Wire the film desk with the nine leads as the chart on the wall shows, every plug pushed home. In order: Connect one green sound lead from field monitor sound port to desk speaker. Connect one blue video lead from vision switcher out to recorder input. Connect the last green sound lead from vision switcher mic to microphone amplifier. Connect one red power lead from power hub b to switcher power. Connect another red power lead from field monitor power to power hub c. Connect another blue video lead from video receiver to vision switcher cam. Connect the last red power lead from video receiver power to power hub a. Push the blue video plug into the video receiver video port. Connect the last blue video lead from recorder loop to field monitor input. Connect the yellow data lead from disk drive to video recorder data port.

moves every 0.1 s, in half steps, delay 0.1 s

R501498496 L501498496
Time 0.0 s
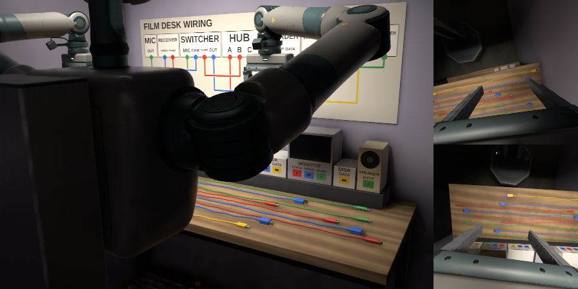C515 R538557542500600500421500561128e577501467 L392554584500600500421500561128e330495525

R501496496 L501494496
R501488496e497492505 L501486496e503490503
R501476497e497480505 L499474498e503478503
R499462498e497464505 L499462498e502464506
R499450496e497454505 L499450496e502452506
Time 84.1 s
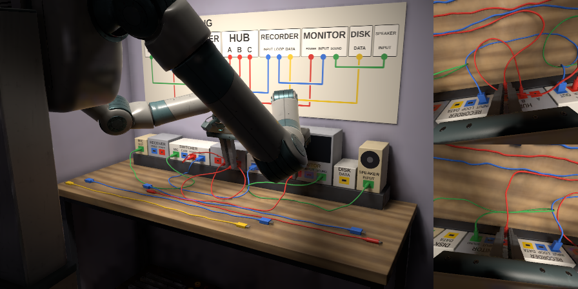C515 R561613570515596523416500554010e535566473 L513613602515596524416500554010e421555562

Le491458554
Le494456552
Le497452548
Le498450546
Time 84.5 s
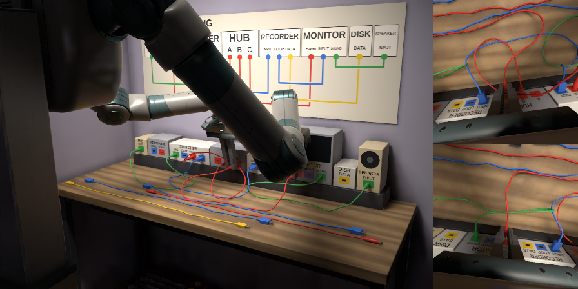C515 R561613571515596523416500554010e535566473 L513613602515596523416500554010e418549571

R499498503 L496498502496500502500
R502498508498500501500 L496498502493500504500e519466515
R504498513496500502500 L499498503487500509500
R508496516 L503498505479502512500
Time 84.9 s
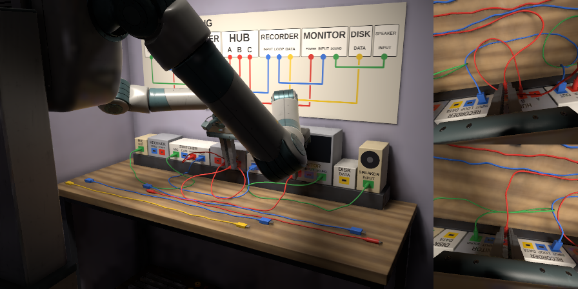C515 R561613571515596523416500554010e535566474 L512613602514596523416500554010e418542577

R508498516 L504498507478500513500
R507498514 L504496509483500511500
R507496514 L505496511
R508498516 L507496514
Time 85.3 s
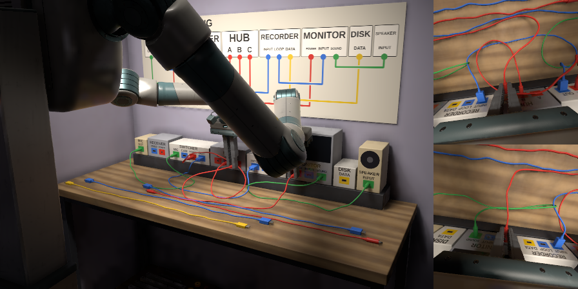C515 R563613574513597521416500554010e535564477 L514613604507599510416500554010e427535575

R509498518 L509496518
R512498521 L510498520500500500500
R513498522 L514498524
R515498526 L517498530
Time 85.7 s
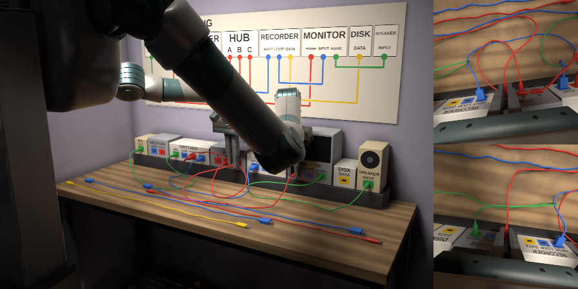C515 R564613575513597520416500554010e535563480 L514613605505600508416500554010e432531572

R515498526 L518498531
hold
R507498514 L513500527
R501498506 L508500516
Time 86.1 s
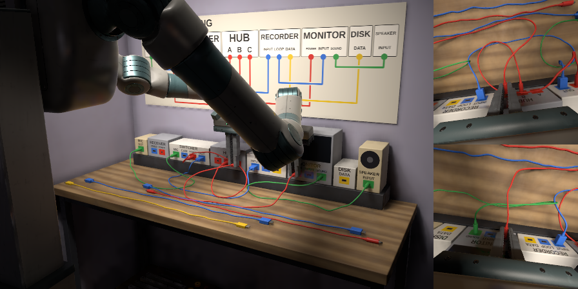C515 R564613576513597520416500554010e535562483 L515613605502600505416499554010e438527569

R499498503 L504502513
hold
L504502513
hold
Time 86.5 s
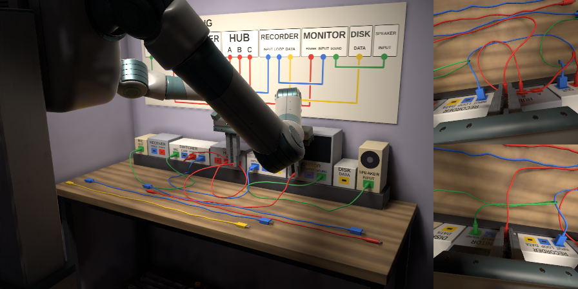C515 R564613576513597521416500554010e536563481 L515612605503600507416499554010e434530571

hold
hold
L511502522
L514502529
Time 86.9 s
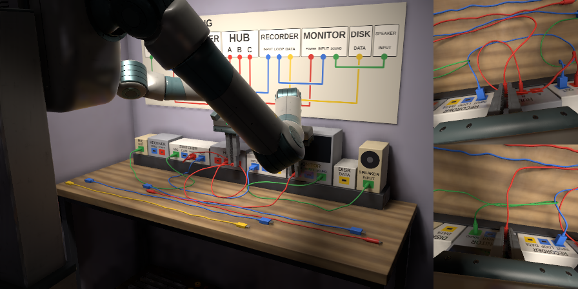C515 R564613576514597521416500554010e535563481 L515613605504600507416499554010e434530572

L520502535
L521502539
L516502537
L511502530
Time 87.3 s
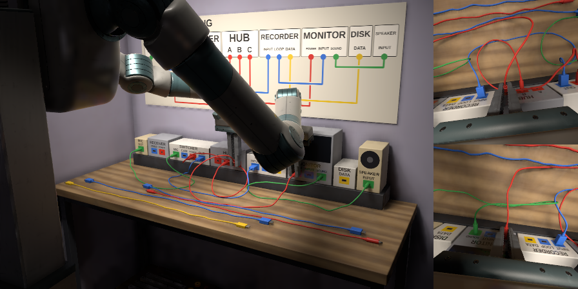C515 R564613576514597521416500554010e535563481 L516613606503600505416500554010e440526568

L502502517
L496502504
L492502502
hold
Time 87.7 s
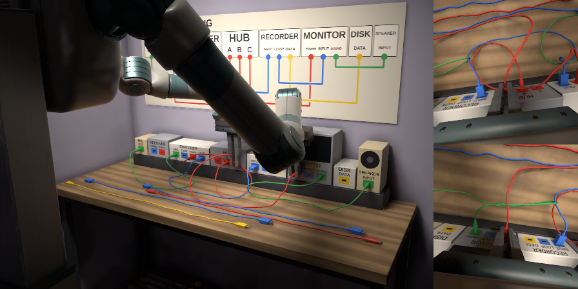C515 R564613576513597521416500554010e535563481 L516613607504600507416499554010e437527570

hold
hold
hold
hold
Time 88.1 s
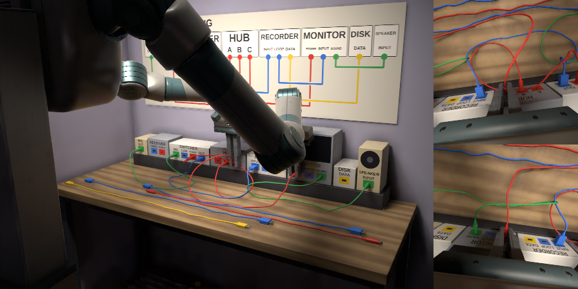C515 R564613576513597521416500554010e536563480 L516613607505599509416500554010e433531572

L492498493
L487496482504500496500
L479498470506500495500
L474500461508500494500e444542523
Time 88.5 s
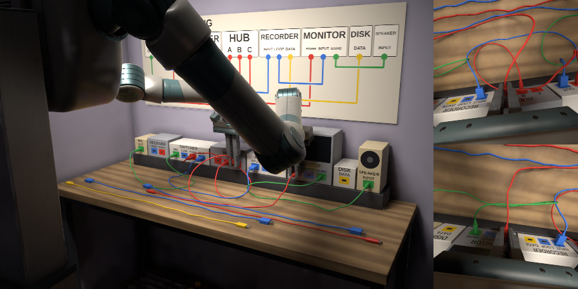C515 R564613576513597521416500554010e536563480 L515613605506599510416500554010e431533573

L473508455508500494500e448542517
L475518450510500493500e453544508
L479528448512500492500
L482534451513500491500
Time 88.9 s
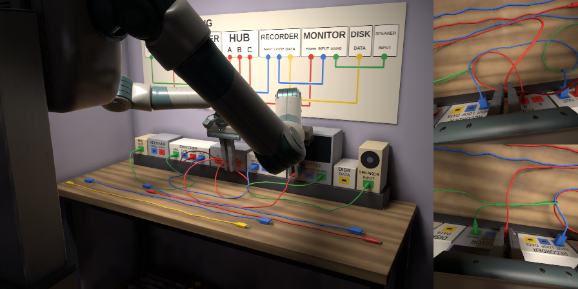C515 R564613576513597521416500554010e536564480 L511615598510598516416500554010e420541577

L486532458512500492500
L489526465508500494500
L494514479
hold
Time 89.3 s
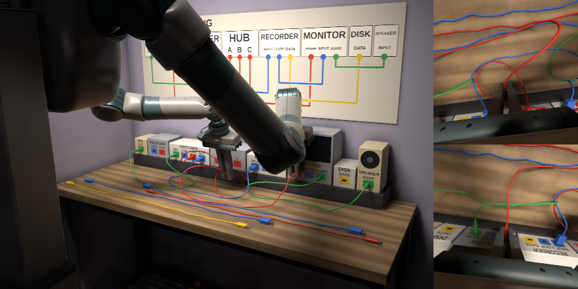C515 R564613576513597521416500554010e536564480 L509620591515596523416500554010e414548575

L496500497
hold
hold
L498512501
L498524501
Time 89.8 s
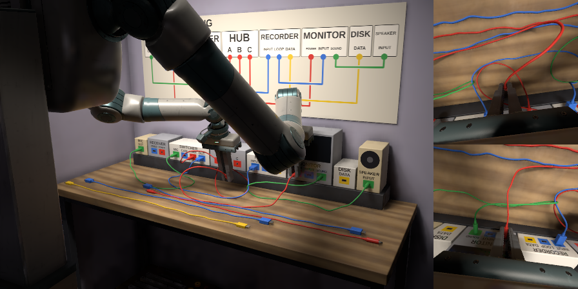C515 R564613576513597521416500554010e536564480 L509621590515596523416500554010e414549575

L497534499
L496536496502502499500
L492532493
L490526489
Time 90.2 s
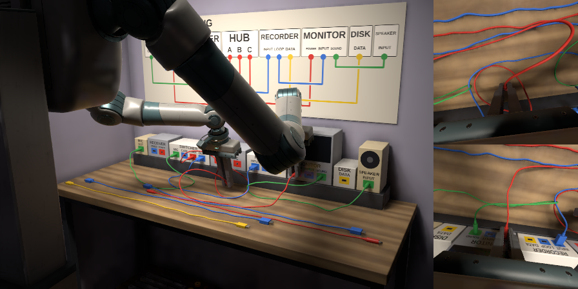C515 R564613576513597521416500554010e536564480 L509626590515596523416500554010e414551573

L489520487
L489516487
L490512489
hold
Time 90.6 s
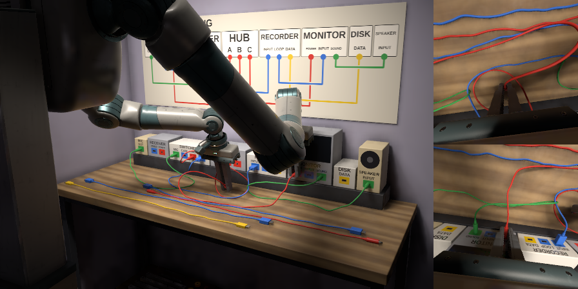C515 R564613576513597521416500554010e536563480 L508629589516596525416500555010e413553572

hold
hold
L492510493496500504510
hold
hold
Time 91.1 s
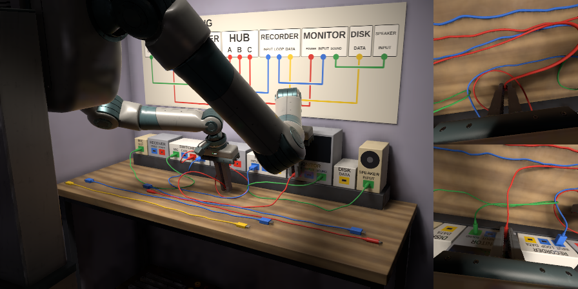C515 R564613576513597521416500554010e536564480 L508629588516595525416500555015e412553572

L497500499
hold
hold
hold
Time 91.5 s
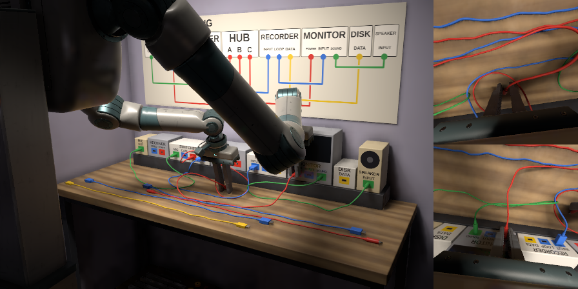C515 R564613576513597521416500554010e536564480 L507630588515596524416499555020e413554571

L497500499495498503500
L498498501489498505500
L498496501479500512500
L499492503473500518500
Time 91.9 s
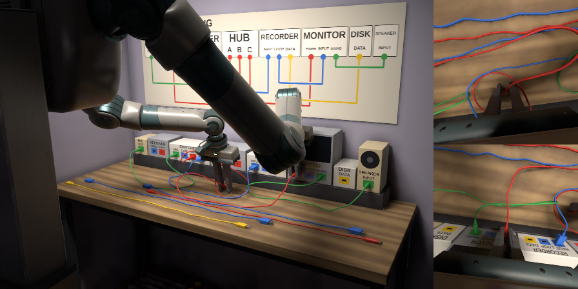C515 R564613576513597521416500554010e536564480 L507630588513597521416500554020e414553571

L501488502468500520500
L501486502466500521500
L500488500470500517500
L499490498479500512500
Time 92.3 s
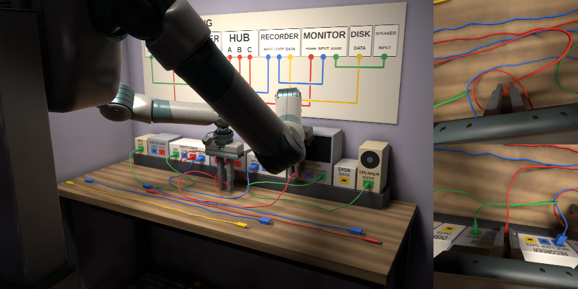C515 R564613576513597521416500554010e536564480 L507630589502600504416499554020e424546569

L496494497488500508500
hold
hold
hold
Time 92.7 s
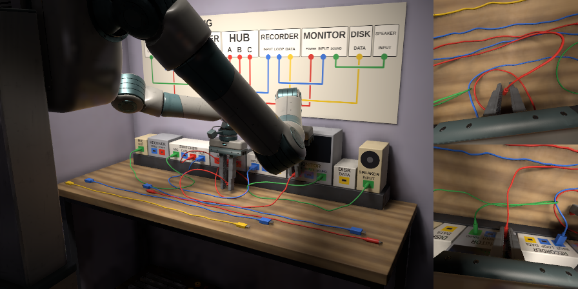C515 R564613576513597521416500554010e536564480 L508629588496600494416500555020e432540566

hold
hold
hold
L495498498
